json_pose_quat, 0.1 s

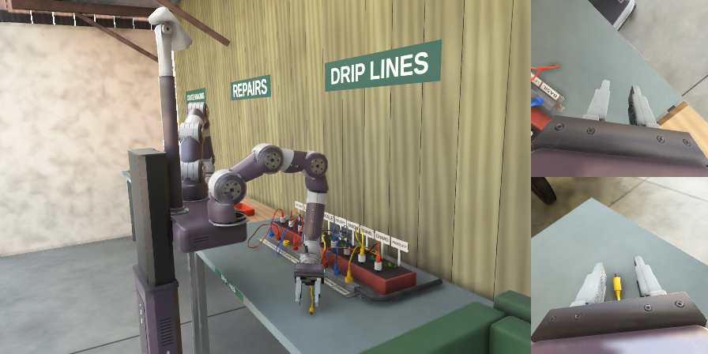R 238 -373 44, -52 -64 -57, -78 63 0, 47. L 220 448 187, -11 -18 -98, -50 86 -10, 32. Base. Camera -397 -1334 636, 46 87 -17, 88 -47 -4
{"right": {"position": [0.238, -0.373, 0.044], "rotation": [0.419, 0.383, -0.799, 0.200], "gripper": 0.047}, "left": {"position": [0.220, 0.448, 0.187], "rotation": [0.077, 0.257, -0.960, 0.075], "gripper": 0.032}, "base": [0.000, 0.000, 0.000]}

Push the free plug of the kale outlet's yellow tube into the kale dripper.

{"right": {"position": [0.236, -0.374, 0.045], "rotation": [0.417, 0.383, -0.800, 0.201]}, "left": {"position": [0.217, 0.447, 0.188], "rotation": [0.075, 0.257, -0.961, 0.074]}, "base": [0.009, 0.002, 0.000]}
